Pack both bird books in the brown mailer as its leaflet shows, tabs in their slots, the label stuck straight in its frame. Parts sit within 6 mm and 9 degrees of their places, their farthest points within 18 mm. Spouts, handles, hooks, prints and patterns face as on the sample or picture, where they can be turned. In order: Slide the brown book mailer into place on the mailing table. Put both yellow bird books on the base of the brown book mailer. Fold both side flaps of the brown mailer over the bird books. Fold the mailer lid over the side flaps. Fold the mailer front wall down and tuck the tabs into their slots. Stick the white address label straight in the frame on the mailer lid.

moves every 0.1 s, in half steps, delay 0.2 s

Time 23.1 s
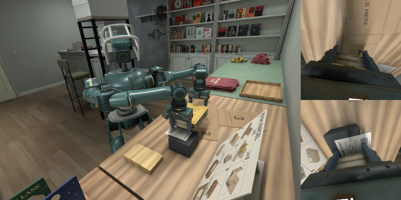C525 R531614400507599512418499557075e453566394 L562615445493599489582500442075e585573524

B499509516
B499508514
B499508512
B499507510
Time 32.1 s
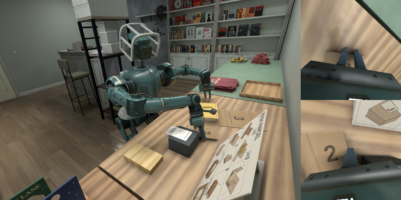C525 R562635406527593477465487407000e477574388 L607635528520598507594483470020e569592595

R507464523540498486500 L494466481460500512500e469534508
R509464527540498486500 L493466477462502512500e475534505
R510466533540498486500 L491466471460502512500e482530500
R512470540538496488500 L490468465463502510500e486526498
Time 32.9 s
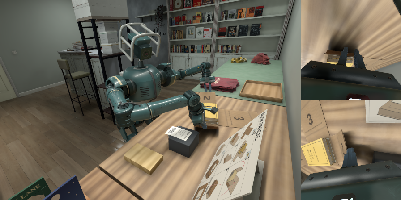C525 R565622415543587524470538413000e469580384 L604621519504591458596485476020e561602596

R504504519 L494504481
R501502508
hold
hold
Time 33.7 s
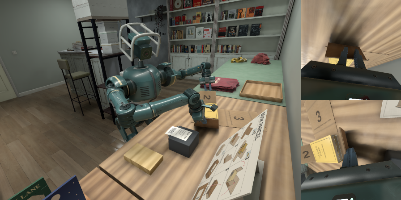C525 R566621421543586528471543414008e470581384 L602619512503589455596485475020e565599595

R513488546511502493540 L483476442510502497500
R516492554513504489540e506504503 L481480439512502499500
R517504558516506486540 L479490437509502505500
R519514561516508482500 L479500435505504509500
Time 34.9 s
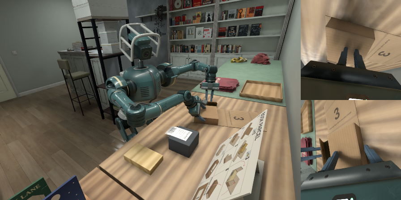C525 R575624450564574521472547416080e484581392 L591621480483591463594504466020e591576574

R501492506451502506500 L501510494501506508500
R501492510455500505500 L501510494501504506500
R501496530468494500500 L500508496502502504500
R500502552482486496500 L502506498
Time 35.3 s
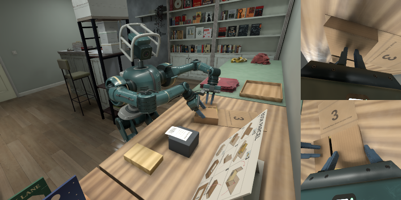C525 R575623453561579491469514406080e495570402 L591624478475590464592511463020e592575572

R500504568491482491500 L502506500
R500506572491480489500 L502506502
R497512560493484491500 L502506502
R498514538497490494500
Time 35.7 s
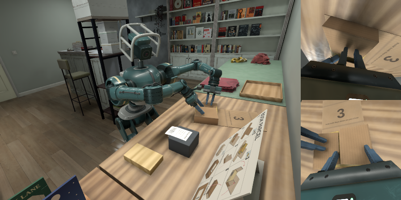C525 R576623464566574487478502402080e502568410 L591625478474590465592513463020e592575572

R500518518
R499524506500496498500 L500504500
R500526504
hold
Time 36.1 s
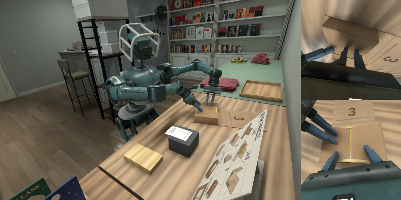C525 R575624471570570488484500401079e503569412 L591625479474590465592512463020e592575572

hold
R498524496
L500502500500500502480
L500488500
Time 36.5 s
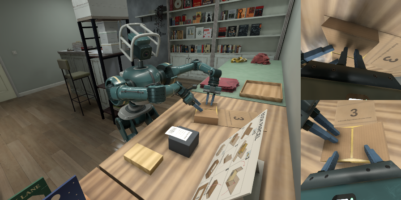C525 R575625472572568490486501401080e503570412 L591625478474590465592512463020e592575572

L502476498
L523472489503500494500
L547480477505500489500e516466470
L573490462506500483500e524460450
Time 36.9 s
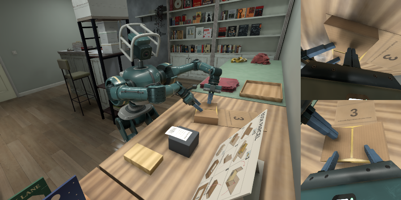C525 R575625472572568490486501401080e503570412 L592621478475590465592511463000e593574571

Re504514502 L594500454507500477500e528464435
L602510449509500475500e526466429
L602512449509498473500e523468426
L604512450509498473500e519472424
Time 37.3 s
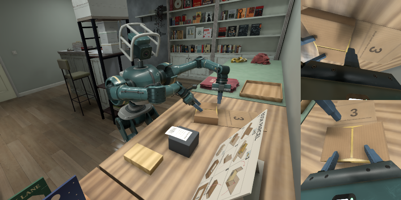C525 R576625472572569490486501401080e503571411 L610621468489595470593499463000e598566558

L606514450509500475500
L606518450509500473500
L604518450509498473500
L604520450509498473500
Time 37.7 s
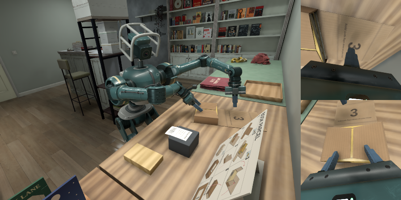C525 R575625472572569490486501401080e503571411 L632623457507597476591484463000e601562541

L604522450511500475500
L602526451511500475500
L596528453511498475500
L577534463508498481500
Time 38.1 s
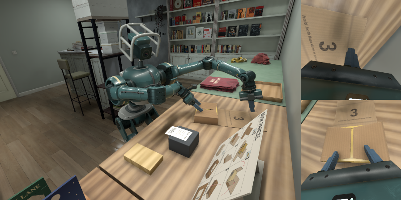C525 R575625472572569490486501401080e503571411 L653627447525595483587470461000e602564520

L553542476506500487500
L529544489501500492500
L513542495
L504532500
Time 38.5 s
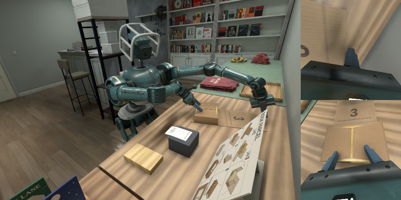C525 R575625472572569490486501401080e503571411 L664635441535593487584463460000e599571506

L500524500
hold
L500512500
hold
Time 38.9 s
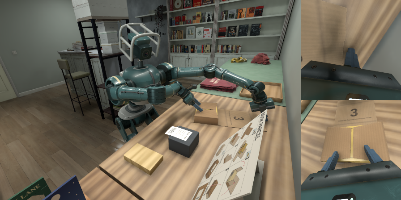C525 R575625472572569490486501401080e503571411 L664638441536592487584462461000e600573506

hold
L495506506
L491502509e502482514
L486500513e504480519
L485500508
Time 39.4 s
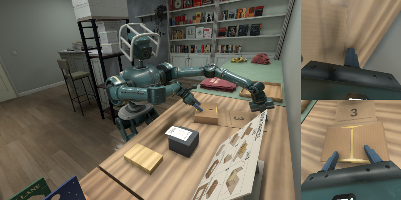C525 R576625472572569490486501401080e503571411 L663638442536593487584462461000e600571508

L487500505498502502500
L492500503494504503500
L494498501483508508500
L496496502474512515500
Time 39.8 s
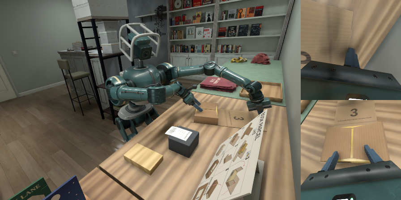C525 R576625472572569490486501401080e503571411 L661638443535592484584462460000e601569512

L494496501468516516500
L496496502468514516500
L494490501474500515500
L494486501482486516500
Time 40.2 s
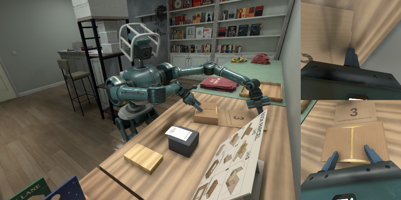C525 R576625472572569490486501401080e503571411 L661636443524589462584461461000e603572522

L492480501490484513500
L492476503497488512500
L488468503499492510500
L486462502503498510500
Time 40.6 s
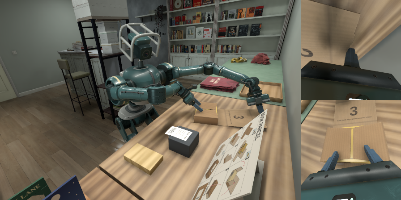C525 R576625472572569490486501401080e503571411 L660632443521588456590466473000e603572526

L481452504505500513500
L475446505506502517500
L471440509506502519500
L463438510507502523500
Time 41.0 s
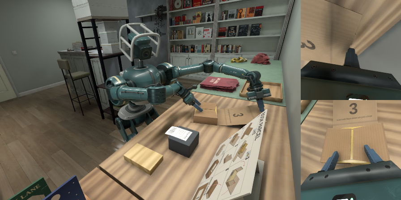C525 R576625472572569490486501401080e503571411 L658621444515590459593473474000e603567526

L454436515513502526500
L446436516517502526500
L440440517521504529500
L435448519524506533500
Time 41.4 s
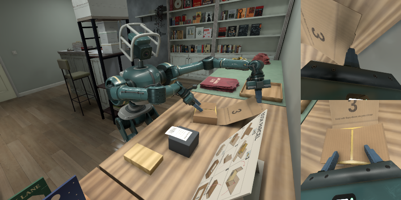C525 R576625472572569490486501401080e503571411 L650607447501594466595489472000e602561524

L435460519524506533500
L437468519524508533500
L435476519522508533500
L433484519520508533500e495490477
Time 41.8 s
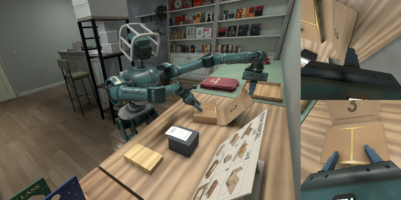C525 R575625472572569490486501401080e503571411 L637597452479596483594515469000e599557516

L427492518520506533500
L428502514519504530500
L435530509515504528500
L445560506511502525500
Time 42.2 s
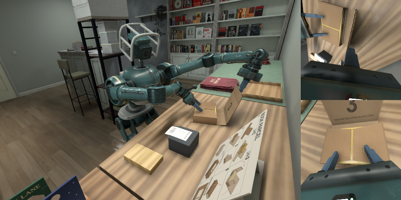C525 R575625472572569490486501401080e503571411 L622594456458591498587539469000e599556514

L455580505510502521500
L467584504508502515500
L484584502505502509500
L498582500504500504500
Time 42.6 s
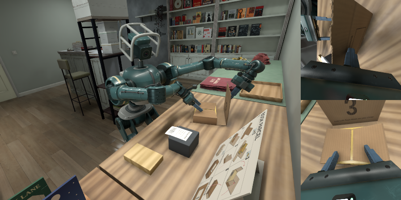C525 R575625472572569490486501401080e503571411 L612609457445584506579554471000e601563517

L506568499
L508550499
L506528499
hold
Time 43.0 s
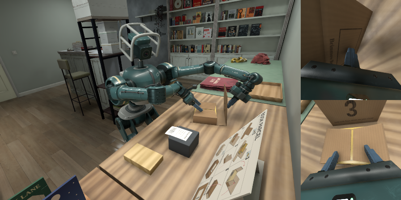C525 R575625472572569490486501401080e503571411 L612622457444582508578556472000e602570515

hold
hold
L504506498500500500540
L508508497500498500540
L506504499500498500540
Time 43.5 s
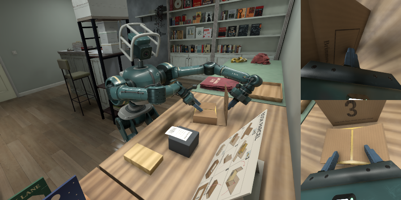C525 R575625472572569490486501401080e503571411 L612623457444582508578556472000e602570515

L500500502500498500540
L496498504500500502540
L496498504502502502540
L494498503506502505540
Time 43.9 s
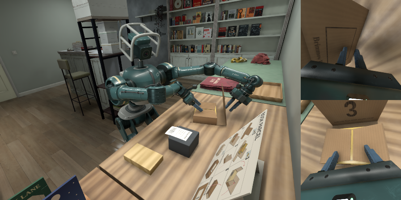C525 R575625472572569490486501401080e503571411 L613624457444582507578556473032e602571515

L492498503506502505540
L490500503505502507540e497494492
L488502503507504507540
L488504503507504507537
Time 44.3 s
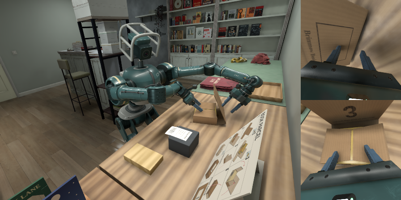C525 R576625472572569490486501401080e503571411 L611624458441580510577559474068e602571514

L487506505507504509500
L485510506509506511500
L481512506511506511500
L477512505509504511500
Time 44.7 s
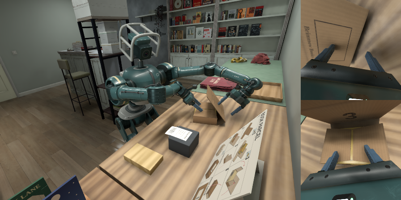C525 R575625472572569490486501401080e503571411 L608625459437576516572565475104e601572511

L475512507509504511500
L473506507507504511500
L473498509505502509500
L475486509501500506500
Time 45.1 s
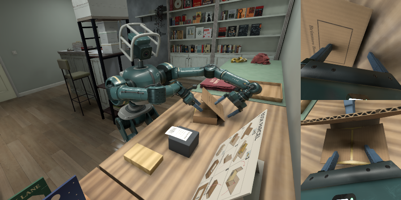C525 R575625472572569490486501401080e503571411 L604627460432570523566572477110e601574509

L479476508500498504500
L479474506
L481478506500500500500
L481484506500500498500
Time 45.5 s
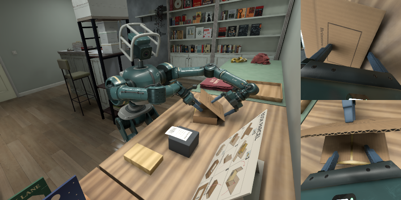C525 R575625472572569490486501401080e503571411 L598624462429566524563575479110e602572514

L479486506498500496500
L481490506497500494500
L483494506497500494500
L483496504499500494500
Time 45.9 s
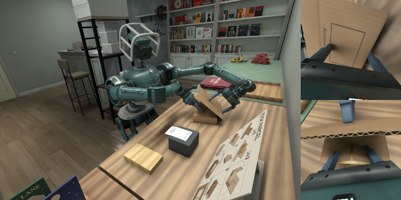C525 R576625472572569490486501401080e503571411 L594621463431569523565573478110e603570519

L485496504498500496500
L492496503
hold
hold
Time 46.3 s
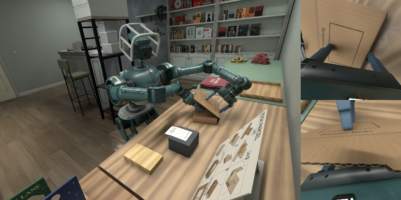C525 R576625472572569490486501401080e503571411 L591620465435573522569569476110e603568523

hold
R498514498
R496504498
R490496501 L498500500500500500500
R479488504499502506500 L498504500500500496500
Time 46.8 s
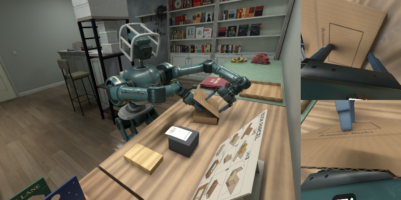C525 R575624472571569490486501401080e503570412 L591620465435572522568569476110e603568523

R459484509501502512500 L496508500497500490500
R442488515502502518500 L494512501494500483500
R439488519503504525500 L494512501494500479500
R448486518505506531500 L494510501494500479500
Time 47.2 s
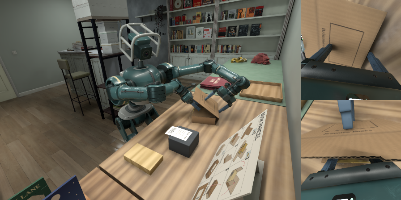C525 R569622474567574490485500401080e503567411 L591621465438576521572565475110e603567525

R458484515506506533500 L496508502494500483500
R468484512506506535500 L496506502495500487500
R473480511506506535500 L498506502497500490500
R475478511506506535500 L498508502497500490500
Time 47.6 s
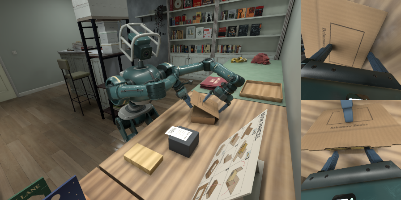C525 R559619477549587491481500402080e503564413 L590622465449584517580554473110e603565529

R475476509508508535500 L498506502497500490500
R477476509508510535500 L498506502495500489500e497486512
R479478508508510533500 L496508502496500485500
R483482506509510529500 L496510502494500481500
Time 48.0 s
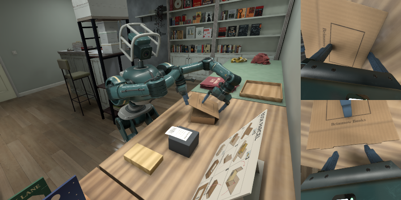C525 R553614479525597494476500403080e505563417 L589623465455588515583548472110e602564531

R498498502506510521500 L496512502493500477500
R512516497503508512500 L496512502493500475500
R521526494 L496512502494500481500
R521524492 L498508500495500487500
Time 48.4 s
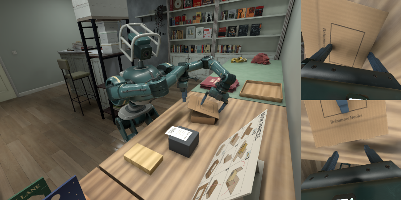C525 R552612480506600498469500405080e507565419 L588625465468594511589534470110e602562534

R513514495 L500504500497500494500
R504506498
hold
hold
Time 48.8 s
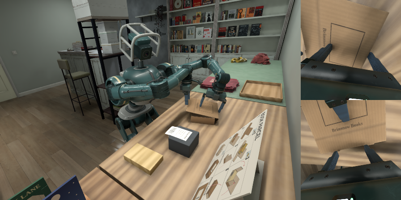C525 R555616479505600498468500405080e508567420 L588626466475597508591526469110e602561536

R504514500500500498500
R506526501499502494500 L502502500502502500500
R508536499497502492500 L502500500502502502500
R510538497495502489500
